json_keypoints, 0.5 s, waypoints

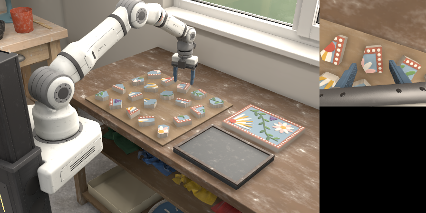R 745 -146 60, -1 0 -100, 10 -100 0, 70. Base. Camera -744 -824 873, 76 41 -51, 48 -88 1
{"arm": {"points": [746.1, -146.0, 180.1, 740.6, -101.0, 60.2, 749.5, -190.6, 60.0]}, "base": [0.0, 0.0, 0.000]}

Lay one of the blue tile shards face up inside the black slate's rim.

{"arm": {"points": [746.9, -144.3, 153.2, 742.0, -99.0, 33.4, 751.2, -188.5, 33.0]}}
